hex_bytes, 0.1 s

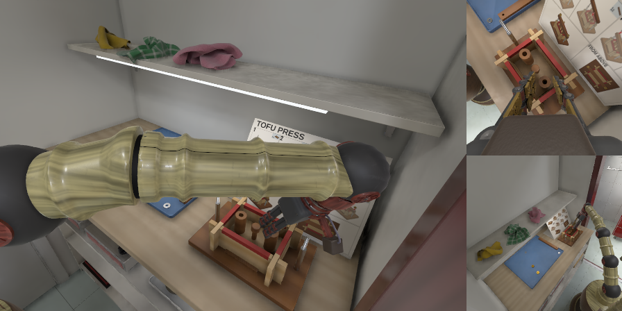R 131 416 368, -18 89 42, 92 1 39, 41. Base. Camera 554, 3 52 85, 100 -6 0

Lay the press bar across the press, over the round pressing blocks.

8467FB8257ED7F5837B0B800800800
